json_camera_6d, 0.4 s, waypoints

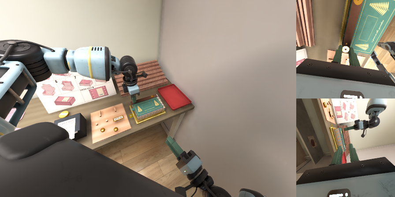R 89 179 413, -56 -60 57, -1 -68 -73, 22. L -85 3 576, 0 68 73, 41 67 -62, 21. Base. Head 22 47. Camera 514, 0 -68 -73
{"right": {"position": [0.089, 0.179, 0.413], "rotation": [-0.826, 0.421, -0.376, -0.014, -0.682, -0.731], "gripper": 0.022}, "left": {"position": [-0.085, 0.003, 0.576], "rotation": [0.912, -0.301, 0.280, 0.411, 0.670, -0.618], "gripper": 0.021}, "base": [0.000, 0.000, 0.000], "head": [0.382, 0.820]}

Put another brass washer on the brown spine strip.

{"right": {"position": [0.089, 0.179, 0.413], "rotation": [-0.825, 0.421, -0.376, -0.014, -0.682, -0.732], "gripper": 0.022}, "left": {"position": [-0.074, 0.006, 0.584], "rotation": [0.912, -0.302, 0.278, 0.411, 0.672, -0.617], "gripper": 0.000}, "base": [0.000, 0.000, 0.000], "head": [0.380, 0.820]}
